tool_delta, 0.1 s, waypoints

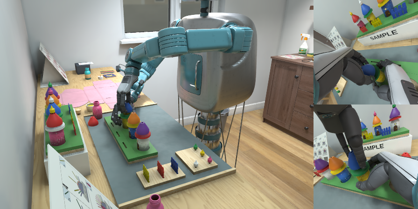R -134 458 956, 35 50 -79, -92 0 -40, 50, tips 15 14 124, 21 79 126, 4 79 125. L -136 399 954, 3 100 -3, 29 2 96, 40, tips 16 -18 124, 21 -72 125, 4 -74 124. Base. Camera 520, 0 37 93, 100 1 0

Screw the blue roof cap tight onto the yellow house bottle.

R500500500500500499499t500500500i500500500m500500500 L500500500500500500485t500479496i500513497m501508498 B500500500
